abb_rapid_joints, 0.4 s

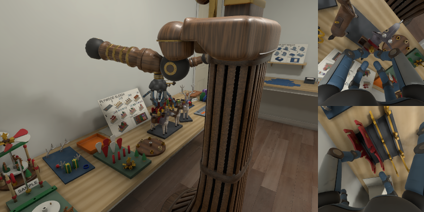R joints 64 84 -107 99 76 -68 -77, 693 -414 115, 13 1 -99, -43 90 -5, 86, tips 0 -53 179, 146 0 157, 0 52 179, -146 0 157. L joints 15 100 -103 127 90 -74 105, 420 -69 248, 0 0 -100, -100 9 0, 31, tips 0 26 179, 24 0 179, 0 -24 179, -25 0 179. Torso joints 381. Base. Camera -368 931 711, 58 -74 -35, -79 -61 -2
T_ROB_R: MoveAbsJ [63.8,83.8,-107.3,98.9,76.1,-67.5,-76.8], vmax, fine, tool0;
T_ROB_R: g_MoveTo 85.9;
T_ROB_R: Set_thumb [0.0,-53.1,178.8];
T_ROB_R: Set_index [146.2,0.0,157.1];
T_ROB_R: Set_middle [0.0,52.4,178.8];
T_ROB_R: Set_ring [-146.1,0.0,157.2];
T_ROB_L: MoveAbsJ [15.2,99.7,-102.6,127.1,90.3,-74.3,105.5], vmax, fine, tool0;
T_ROB_L: g_MoveTo 30.6;
T_ROB_L: Set_thumb [0.0,25.8,178.8];
T_ROB_L: Set_index [24.5,0.0,178.8];
T_ROB_L: Set_middle [-0.1,-24.4,179.0];
T_ROB_L: Set_ring [-24.6,0.0,179.1];
Set_torso [381.5];
Set_base [0.0,0.0,0.0];

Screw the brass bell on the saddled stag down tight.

T_ROB_R: g_MoveTo 86.6;
T_ROB_R: Set_index [146.2,0.0,157.0];
T_ROB_R: Set_middle [0.0,52.8,178.9];
T_ROB_R: Set_ring [-146.2,0.0,157.0];
T_ROB_L: MoveAbsJ [15.4,98.8,-103.6,127.2,88.8,-73.8,106.0], vmax, fine, tool0;
T_ROB_L: g_MoveTo 30.2;
T_ROB_L: Set_thumb [0.0,24.5,178.7];
T_ROB_L: Set_index [24.5,0.0,179.0];
T_ROB_L: Set_middle [-0.1,-24.5,179.2];
T_ROB_L: Set_ring [-24.9,0.0,179.2];
Set_base [-0.1,0.0,0.0];
